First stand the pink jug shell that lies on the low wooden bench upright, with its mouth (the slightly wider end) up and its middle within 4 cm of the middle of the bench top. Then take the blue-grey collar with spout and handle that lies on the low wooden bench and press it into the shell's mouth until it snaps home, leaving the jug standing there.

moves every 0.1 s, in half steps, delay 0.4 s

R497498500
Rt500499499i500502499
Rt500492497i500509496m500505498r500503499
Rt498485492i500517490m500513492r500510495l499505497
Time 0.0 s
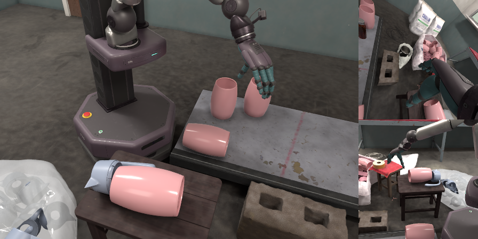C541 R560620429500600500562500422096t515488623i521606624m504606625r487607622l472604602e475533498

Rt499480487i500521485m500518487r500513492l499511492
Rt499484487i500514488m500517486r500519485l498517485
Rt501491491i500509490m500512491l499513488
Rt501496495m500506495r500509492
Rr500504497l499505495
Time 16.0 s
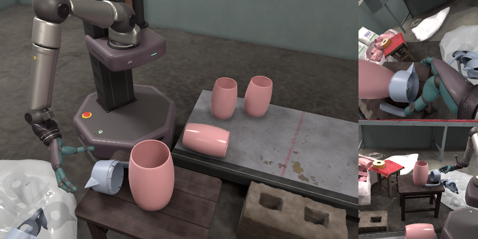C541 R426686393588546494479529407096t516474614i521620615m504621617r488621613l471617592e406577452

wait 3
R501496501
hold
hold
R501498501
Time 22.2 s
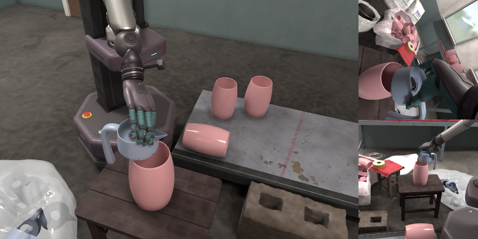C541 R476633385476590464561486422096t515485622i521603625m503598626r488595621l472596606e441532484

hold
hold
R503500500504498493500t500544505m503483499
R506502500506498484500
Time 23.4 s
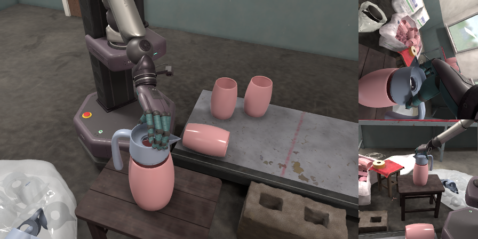C541 R483637385478590462566485426096t515485622i520602625m504598626r488595621l472596606e438535479

R497524503496500496500
R496530504494500495500
R496536504494500495500t504553503i500476504m501485499
R496540502494500495500
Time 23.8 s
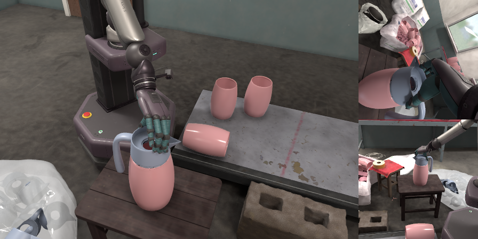C541 R483640385479590462566485426096t514485622i520602625m504598626r488595621l472596606e435537476

R496542499500500497500
R497542497503500500500t507548504i499477504m501485499
R496542496510500504500t508545504i499478504m501486499
R497540494512500505500t509542505i500480504m501486499
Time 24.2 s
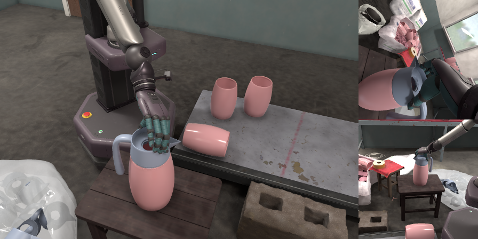C541 R483641386481589459565480427096t509487622i521603625m503600626r487596621l472596606e428540473

Rt509536506i500482504m502488499
Rt509529506i500485504m502489500
Rt508525506i501487504m502490500
Rt508522505i501489503m502491500
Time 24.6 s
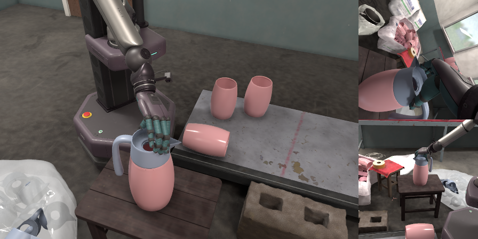C541 R483642386481590460565481426096t506488622i520605624m502601626r487597621l472596606e431540473

hold
hold
R497518500504500504500t507524506i501487504
R497506500t505518505i501490503m501493500
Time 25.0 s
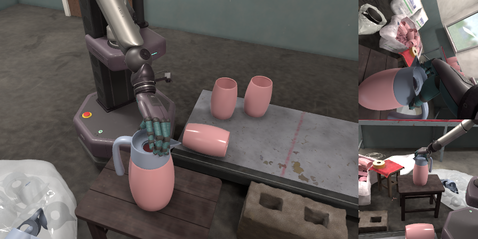C541 R483643385480590461565482426096t507487622i520606624m502602625r487597621l472596606e431540473

R497500500t501506502i500497501m500497500r500499500
R497496500t498499499i500502499m500501500r500501500l500501500
R499496501t498496497i500504498m500503500r500504500l500503499
R499494501t498494497i500507497m500505500r500505500l500504498
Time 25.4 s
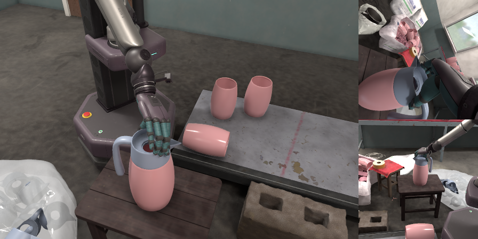C541 R483642385480590461566482427096t508487622i520606624m502602625r487597621l472596606e432540473

R499494501t502488494i500518488m501518491r500521492l500516489
R499490501500500503500t510486492i501517487m501515491l499520486
R502478504t509492496i501510492m501513492r501513494
R504464504t505498498i501502498m501506496r501508495
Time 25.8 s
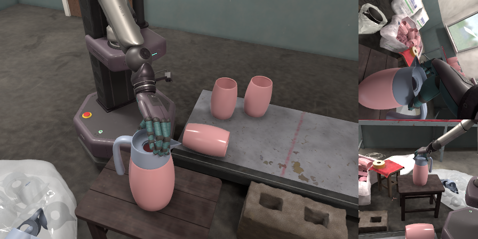C541 R483642385480590462566484426096t508483620i520607624m502604625r487599621l472598606e434538475

R507452504m501503498r500505497l500502498e552470544
R507446504t498501499i500498501e561468552
R507442504i500499501e555472552
R509440502t499500500e522478541
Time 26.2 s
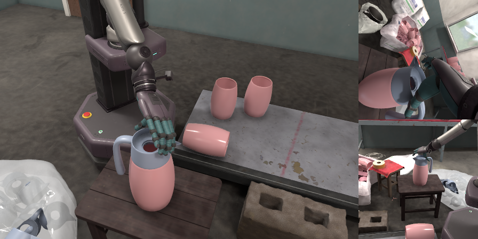C541 R483640385478590463566485426096t516470615i521624612m503621616r487619614l471618592e437536477

R510428501
R513410504
R510408507
R512416508
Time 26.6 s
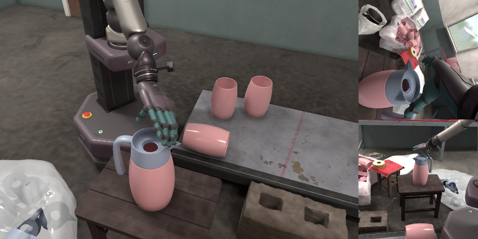C541 R484631386478590463566485426096t515471613i521622613m504623614r487623611l471619590e445531486

R507446507
hold
R501490501
hold
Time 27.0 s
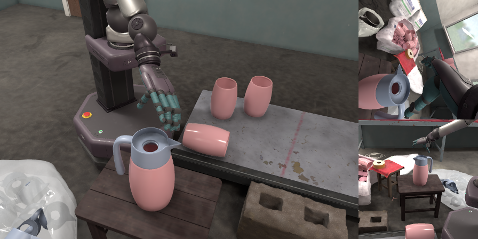C541 R486617386478590462566485426096t515471613i521622614m504623614r487623611l471619590e437529490

hold
hold
hold
hold
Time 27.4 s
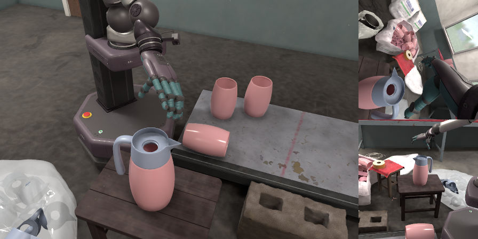C541 R487612386478590463566485426096t515471613i521622614m504623614r487623611l471619590e436529491

R497500500
hold
hold
hold
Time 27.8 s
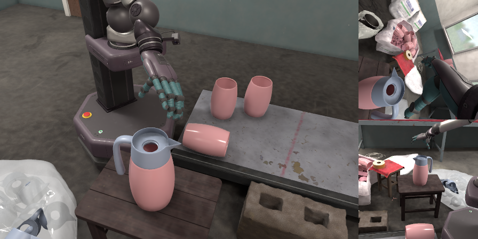C541 R487612386478590463566485426096t515471613i521622614m504623614r487623611l471619590e436529491

hold
R499498501
hold
